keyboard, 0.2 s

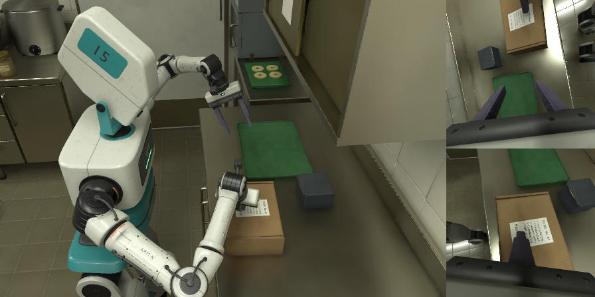R 63 958 922, 14 86 50, 96 0 -27, 0. L 57 827 1204, 39 91 -16, -92 39 -4, 80. Base. Camera 1916, 0 61 79, 100 0 0

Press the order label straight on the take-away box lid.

R> r22 s25 z40
